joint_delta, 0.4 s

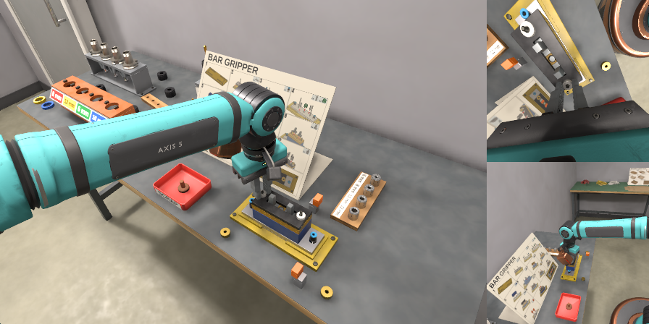R joints 29 -3 106 0 77 -81, 552 -270 108, 0 0 -100, -79 61 0, 17. Camera 90 -457 666, 66 32 -68, 37 -93 -9

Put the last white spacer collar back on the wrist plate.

R500501505500494500483
